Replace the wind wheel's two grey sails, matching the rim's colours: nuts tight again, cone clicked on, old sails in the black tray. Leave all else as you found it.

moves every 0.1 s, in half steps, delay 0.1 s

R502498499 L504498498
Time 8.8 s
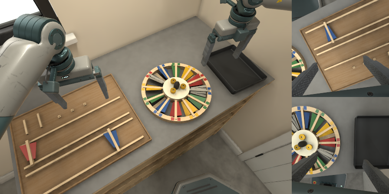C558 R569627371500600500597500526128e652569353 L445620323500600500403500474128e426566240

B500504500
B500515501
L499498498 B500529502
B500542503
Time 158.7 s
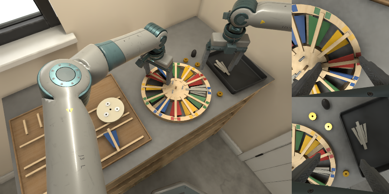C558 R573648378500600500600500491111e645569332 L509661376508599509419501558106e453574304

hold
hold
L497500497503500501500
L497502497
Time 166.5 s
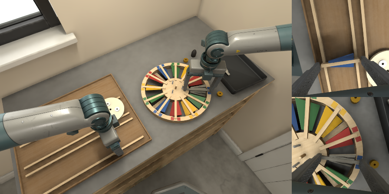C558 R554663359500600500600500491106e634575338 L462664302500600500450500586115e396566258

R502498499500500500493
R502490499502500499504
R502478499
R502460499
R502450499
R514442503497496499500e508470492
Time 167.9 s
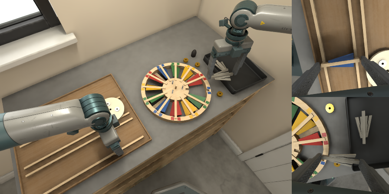C558 R582650371506599484598497518106e647572332 L462663302500600500450500586115e396566258

R621502548479468496500e493514505
R596500537484474498500e490508507
R568498525488482498500
R539498514495490498500
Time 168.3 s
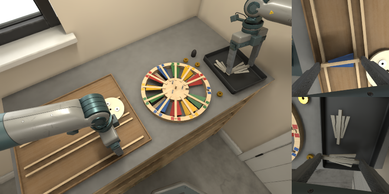C558 R604651380511595472593500536106e648575332 L462664302500600500450500586115e396566258

R515498504
hold
hold
hold
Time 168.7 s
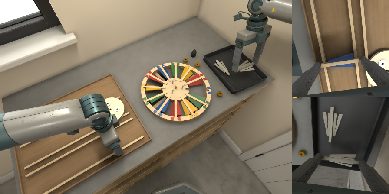C558 R609651382513595470591500540106e647575332 L462663302500600500450500586115e396566258

hold
L499498498500500500460
L499498498500500500460
L499498498500500500490
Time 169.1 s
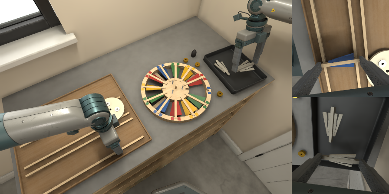C558 R609651382513595470591500540106e647575332 L462663302500600500450500586106e396566258

L499500498500500500490
R501506497500498500500 L499488498500500500490
R506524498 L500468496e502478495
R507540497500498500500 L507446501500504500500
R507544495 L518436507500510500500
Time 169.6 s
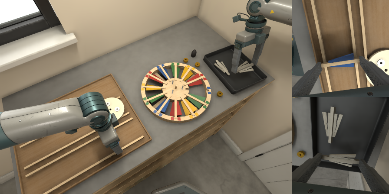C558 R609653382513594470591500541106e647576332 L462661302500600500450500586106e396565257

R503542497 L543440523500526500500
R501542497 L570454542500546500500
R500540500 L597472558500566500500e577482593
R500538500 L615486570500578500500e594492607
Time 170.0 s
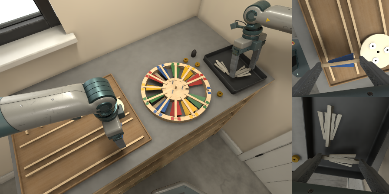C558 R609661382513594470591500541106e648580332 L470651307500600500467500594106e400558262

R499528498 L624494575500584500500e604502610
R501514497 L626498574502586499500e608512604
L628498573502586499500e608518595
L626500574501586497500e612522587
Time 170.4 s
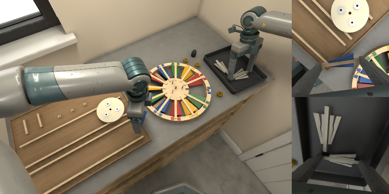C558 R610666382513594470591500541106e647582333 L494650322499600499524501597106e423558285

R498498496 L626500574501586497500e616530581
L627498576501586497500e619530573
R498498496 L626498574504586498500e622532565
L624498575504586498500e625532557
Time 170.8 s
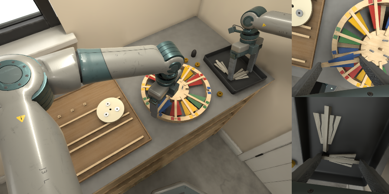C558 R610666382514594470591500541106e647582333 L514650335499600499565501576106e438561296

L624498575504586498500e629538551
L623498578502586499500e636538543
L619498575502582499500
L611500570502576499500
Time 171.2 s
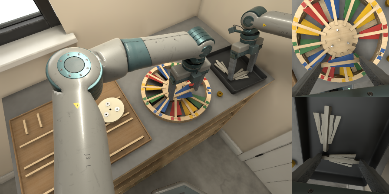C558 R610666382513594470591500541106e647582333 L539650350499600499596501527106e468568307

L593500558504564498500
L568498542504550498500
L542498526504532498500
L519496514
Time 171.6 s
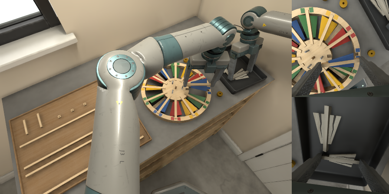C558 R610666382513594470591500541106e647582333 L553650358500600499600500495106e482573309

hold
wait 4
L497498497
hold
L496498495
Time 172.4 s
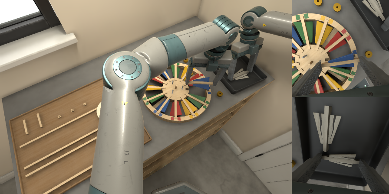C558 R610666382513595470591500541106e647582333 L554650360500600500600500491106e485574309

hold
L497498497
hold
hold
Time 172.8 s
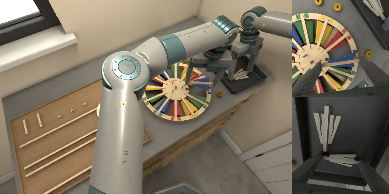C558 R610666382513594470591500541106e647582333 L554650360500600500600500491106e485574309

R498498496500500500510
R498498496500500500505
L498496496
hold
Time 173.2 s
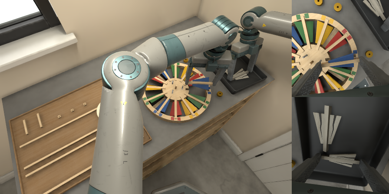C558 R610666382514594470591500542111e647582333 L554650360500600500600500492106e485574309

R499484498 L498504496496500502500
R499464498 L498520496490502502500
R497442499502500499500 L498534494485502505500e545532503
R498428501502504499500 L498540494483500505500
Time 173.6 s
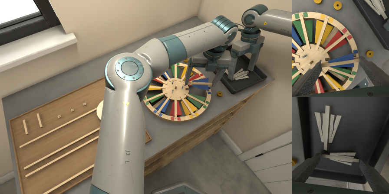C558 R610663382513595470591500541111e647581333 L554652360499600497600501491106e486575309

R494424511509522496500 L498538494486500504500
R490426528518550490500 L499532494492500501500
R485442546525578487500e486466502 L498526494
R482462558531596487500 L497514497
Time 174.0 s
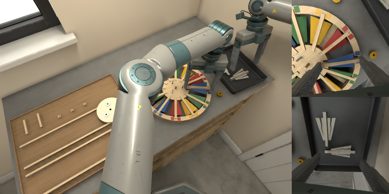C558 R609651385512596475597495524111e648576332 L554659359497599488600502491106e492581309

R479482563533606490460 L497508497
R480494565532610493460 L499504498500500500500
R481498563530608498460 L501504497
R482498558526602500468
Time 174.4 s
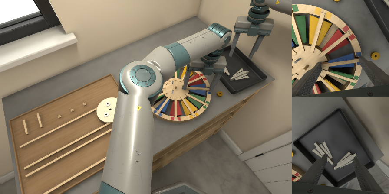C558 R605648397505599488591490460070e646572332 L553661359497599488600502491106e492583310

R485498546520584502500e489500505
R486496534517564504500e491496504 L500498496
R492496521511540504500
R495494509507520501500
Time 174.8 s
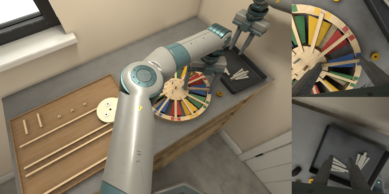C558 R603648405500600498561498421040e645571332 L554661359497599488600502491106e493583310

R499496503503508501500
L500498496498500496500
hold
L499498498
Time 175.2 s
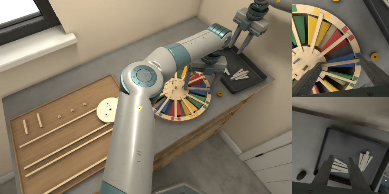C558 R603648406500600500556500417040e645571332 L554661359498599488600501491106e493583310

L499498498
hold
L499500498
R498498496 L498500501
L498500501504500498500
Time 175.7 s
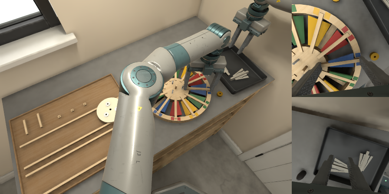C558 R603648406500600500556500417040e645571332 L554662359498599488600500491106e493584310

L498500501508500499500
L497502499513500499500
L497502497514500498500
L497504497514500498500
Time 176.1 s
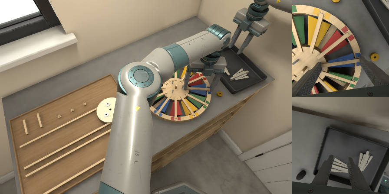C558 R603648406500600500556500417040e645571332 L554662360499600491600500491106e491583310

L497502497513500499500
L498502496510500498500
hold
hold
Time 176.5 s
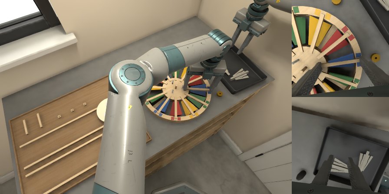C558 R602648406500600500556500417040e645571332 L554663359499600499600500491106e486581310

hold
L498498496500500500510
L498498496500500500506
L497496497
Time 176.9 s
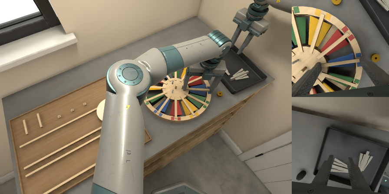C558 R603648406500600500556500417040e645571332 L554663359500600500600500491116e485581310

L498488496
L500476496e508484499
L501460497
L499448498
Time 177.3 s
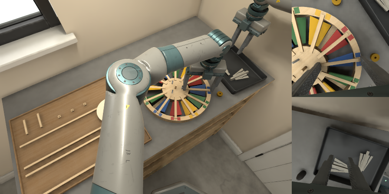C558 R602648406500600500556500417040e645571332 L554662359500600500600500491112e485580310

L498446496
L498452496
L498470496
hold
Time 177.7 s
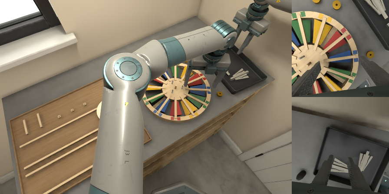C558 R602648406500600500556500417040e645571332 L554652359500600500600500491112e485574309

L499494498
hold
hold
L475498491500476500516
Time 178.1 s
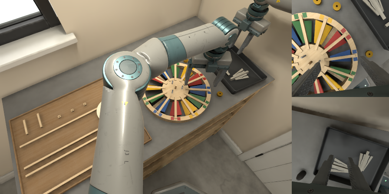C558 R603648406500600500556500417040e645571332 L554651359500600500600500491112e485574309

L448498485500448500500e454490498
L412496479500412500500e416478493
L390496471500388500500e399470487
R498496496 L375496469500372500500e386470479
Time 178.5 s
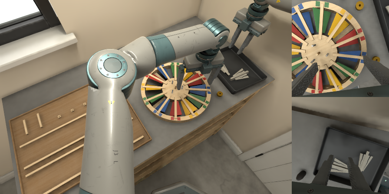C558 R603648406500600500556500417040e645571332 L544651357500600500597500526128e478572308

L370496467500366500500e386470473
L370496467500364500500e391472469
L371496469498364501500e395472463
L370498467498364501500e399472459
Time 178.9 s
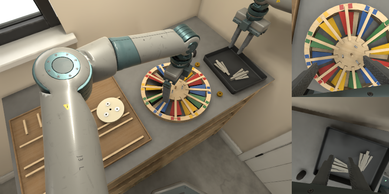C558 R602648406500600500556500417040e646571332 L522651352500600501547499588128e456565304

L371498469498364501500e404474454
L370498467500364500500e406474449
L371498469500366500500e412476447
L370502467500366500500e417476444
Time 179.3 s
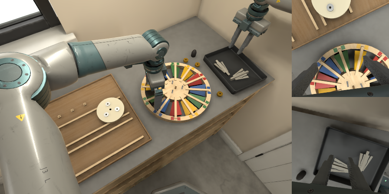C558 R603648406500600500556500417040e646571332 L496651346500600501457499590128e434558292

L371504469497364499500e421480443
L370506467499364498500e424484441
L371504469500366500500e428488440
L378504470500372500500e438488442
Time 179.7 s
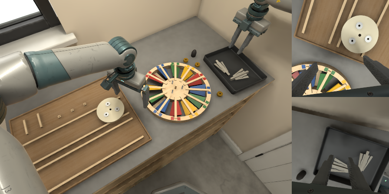C558 R603648406500600500556500417040e646571332 L476652341500600501408500539128e423555284

L388504472498384501500e447490447
L412504477498408501500e456502458
L436502482498434501500e461522471
L465502489500462500500e474526485
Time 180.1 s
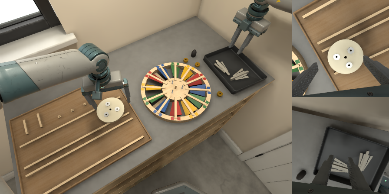C558 R602647406500600500556500417040e646571332 L458653337500600500404500473128e412553273

Le487518495
hold
hold
hold
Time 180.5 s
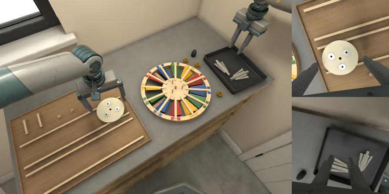C558 R602648406500600500556500417040e646571332 L455653336500600500407500462128e408556270

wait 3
L501498497
hold
hold
L499516498
L499536498500498500500
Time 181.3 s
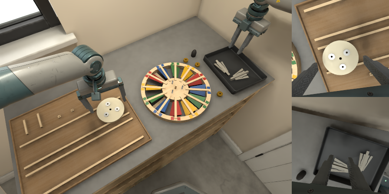C558 R602648406500600500556500417040e646571332 L455653336500600500407500463128e408555271

L499548498
L499548498
L501540497
L500532496
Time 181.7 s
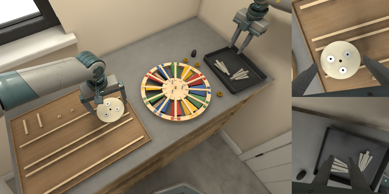C558 R602648406500600500556500417040e646571332 L455660336500600500408500462128e408560272

L501520497
L499508498
hold
hold
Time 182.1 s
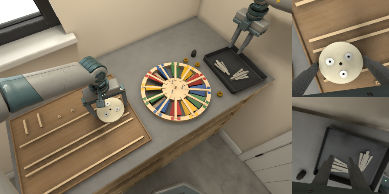C558 R602648406500600500556500417040e646571332 L455665336500600500408500462128e408562273

L499498498500500500460
L499498498500500500460
L498498496500500500490
L498498496500500500490
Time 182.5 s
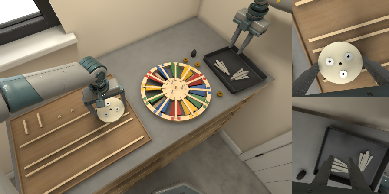C558 R603648406500600500556500417040e646571332 L455665336500600500408500462120e408562273

L498496496500500500490
L499482498
L499464498
L502450499e507472495
L506444499
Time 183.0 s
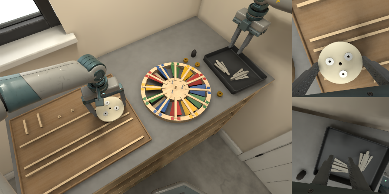C558 R602648406500600500556500417040e646571332 L455661336500600500408500462120e408561273

L521444504
L540448511
L560458518500502500500
L576468524
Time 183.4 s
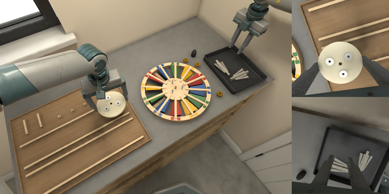C558 R602647406500600500556500417040e646571332 L459652337500600500408500462120e410556273

L589478529500504500500e565490555
L599486532e574492560
L604494534502504499500e582498563
L608496534
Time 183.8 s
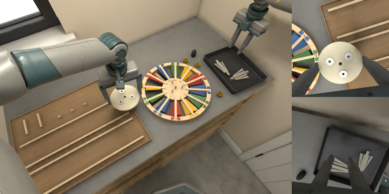C558 R602648406500600500556500417040e646571332 L475649343500600499407499464120e421553281

L609498536502504499500
L608498534
L608498534500504500500e593514554
L608498534e596514550
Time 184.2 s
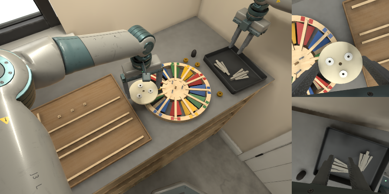C558 R603648406500600500556500417040e646571332 L495649350500600500406500465120e435554291

L608498534502504499500e599516547
L608498534e599520542
L606498535502504499500e599524538
L599498533e599526533
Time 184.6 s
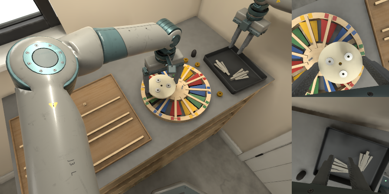C558 R603648406500600500556500417040e646571332 L516649357499600500405499468120e457556301

L583498525e583524525
L563498519502502499500e564520518
L534496509
hold
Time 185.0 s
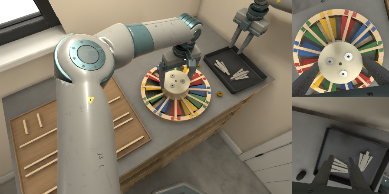C558 R603648406500600500556500417040e646571332 L528649362499600500405499469120e467559304

hold
hold
hold
L497514499
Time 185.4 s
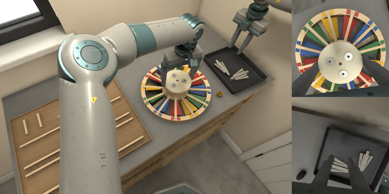C558 R602648406500600500556500417040e646571332 L529649362500600500405500469120e469559305

L497528497
L497536497
L497530497
L498520496
